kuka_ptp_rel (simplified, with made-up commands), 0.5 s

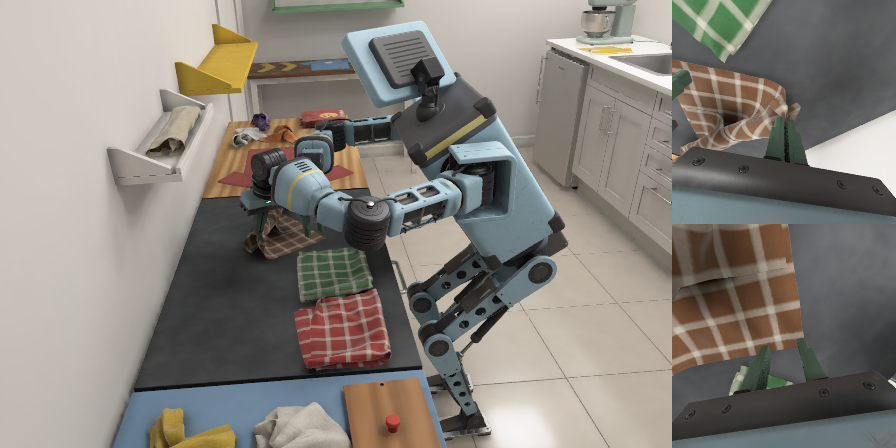R joints 121 1 -86 84 86 -95 136, 487 67 836, 1 -2 -100, -81 -59 0, 38. L joints 122 36 -74 85 -96 86 -8, 637 175 914, 24 -21 -95, 82 57 9, 3. Torso joints 304. Base. Camera 481 1492 1600, -4 -88 -46, -100 6 -4

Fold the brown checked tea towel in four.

R: PTP_REL {A1 -1.72, A2 -0.79, A3 -0.98, A4 -0.22, A5 -1.59, A6 1.37, A7 1.04}
L: GRIP(0.5)
